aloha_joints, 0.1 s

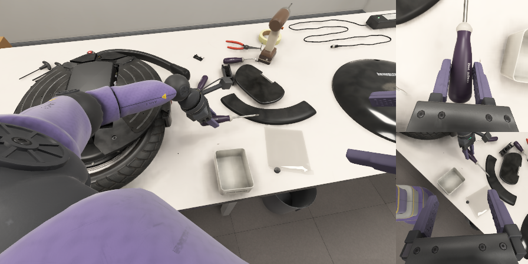R joints 59 48 -31 128 -82 80 -30, 309 -46 384, 15 74 -66, 96 6 29, 68. L joints 35 49 -50 77 -102 45 -37, 417 214 80, 39 -39 -83, -71 -71 0, 30. Torso joints 421. Camera 92 41 570, 44 32 -84, 58 -82 0
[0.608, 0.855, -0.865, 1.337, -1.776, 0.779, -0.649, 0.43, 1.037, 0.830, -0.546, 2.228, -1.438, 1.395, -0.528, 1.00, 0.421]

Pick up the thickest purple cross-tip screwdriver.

[0.662, 0.880, -0.897, 1.438, -1.865, 0.882, -0.486, 0.00, 0.953, 0.804, -0.582, 2.203, -1.533, 1.324, -0.640, 0.46, 0.421]
